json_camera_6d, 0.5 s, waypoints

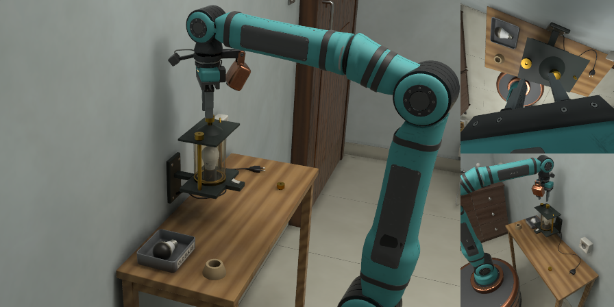R -59 -114 1636, -1 91 42, -17 -41 90, 45. Camera 1662, 1 -91 -41
{"arm": {"position": [-0.059, -0.114, 1.636], "rotation": [-0.985, 0.058, -0.159, -0.169, -0.412, 0.895], "gripper": 0.045}}

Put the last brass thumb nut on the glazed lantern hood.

{"arm": {"position": [0.030, -0.118, 1.742], "rotation": [-0.563, 0.338, -0.754, -0.826, -0.247, 0.507], "gripper": 0.045}}
